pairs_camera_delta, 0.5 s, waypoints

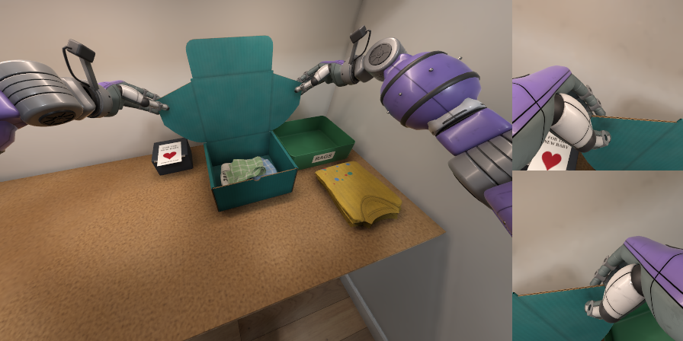R 134 -263 536, -81 32 49, 13 -71 69, 17, tips 15 31 124, 21 63 125, 4 62 125, -13 63 121. L -252 -175 451, 63 2 78, 64 56 -53, 19, tips 15 -30 124, 21 -63 125, 4 -63 125, -13 -63 121. Base. Head 0 46. Camera 464, 0 -70 -72

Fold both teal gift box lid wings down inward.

R: position x=+0 y=+0 z=+0 rotation rx=+0.0 ry=-0.1 rz=+0.0 grip=-15 thumb thumb_x=+1 thumb_y=+11 thumb_z=-3 index index_x=+0 index_y=-5 index_z=-1 middle middle_x=+0 middle_y=-4 middle_z=-1 ring ring_x=+0 ring_y=-3 ring_z=+0 | L: position x=+0 y=+0 z=+1 grip=-3 thumb thumb_x=+0 thumb_y=-2 thumb_z=+0 index index_x=+0 index_y=+1 index_z=+0 middle middle_x=+0 middle_y=+1 middle_z=+0 ring ring_x=+0 ring_y=+3 ring_z=+0 | base forward=+0 left=+0 turn_left=+0.0 | head pan=+0.0 tilt=+0.2
